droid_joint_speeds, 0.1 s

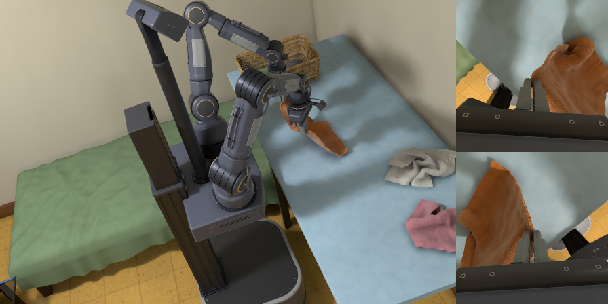R joints -34 31 -1 108 -20 55 89, 378 -21 968, 0 0 -100, -66 -75 0, 6. L joints 2 15 13 118 -28 55 74, 371 191 972, 0 -1 -100, 71 -71 0, 3. Torso joints 515. Base. Camera 19 -1312 2201, 4 73 -68, 94 -25 -22

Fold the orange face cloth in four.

[-0.03, -0.42, 0.03, 0.00, 0.08, 0.41, -0.11, 0.96, -0.19, -0.20, 0.16, -0.22, 0.20, 0.48, -0.11, 0.97, 0.000, 0.000, 0.000, 0.00]
